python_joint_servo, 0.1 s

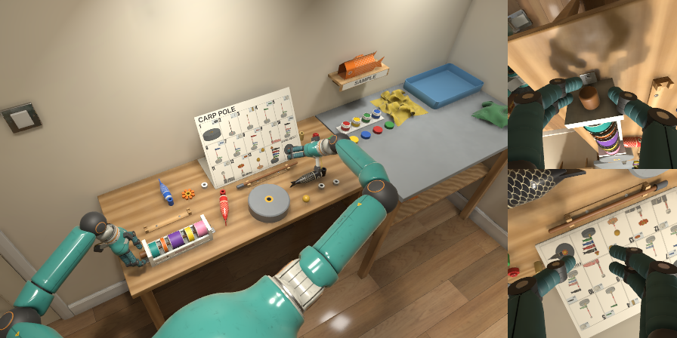R joints 45 108 -39 73 149 -39 -114, 576 -600 140, 68 21 -70, 9 93 36, 42, tips 0 -30 146, 12 29 146, -12 29 146. L joints 85 49 -48 96 85 -85 -139, 524 65 45, -4 -34 -94, 95 -31 7, 37, tips 0 28 145, 12 -20 145, -12 -32 147. Torso joints 377. Base. Camera -224 57 1151, 59 -34 -73, -50 -87 0
right.servo_j([0.783, 1.878, -0.688, 1.280, 2.604, -0.686, -1.981])
right.gripper.move(0.042)
right.move_thumb(0.000, -0.030, 0.146)
right.move_index(0.012, 0.029, 0.146)
right.move_middle(-0.012, 0.029, 0.146)
left.servo_j([1.488, 0.855, -0.842, 1.677, 1.484, -1.485, -2.421])
left.gripper.move(0.037)
left.move_thumb(0.000, 0.028, 0.145)
left.move_index(0.012, -0.020, 0.145)
left.move_middle(-0.012, -0.032, 0.147)
torso.move(0.377)
base.move(0.000, 0.000, 0.000)

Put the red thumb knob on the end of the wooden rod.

right.servo_j([0.755, 1.879, -0.664, 1.275, 2.685, -0.714, -2.195])
left.servo_j([1.506, 0.882, -0.818, 1.696, 1.516, -1.516, -2.414])
left.gripper.move(0.043)
left.move_thumb(0.000, 0.030, 0.145)
left.move_index(0.012, -0.029, 0.146)
left.move_middle(-0.012, -0.031, 0.147)
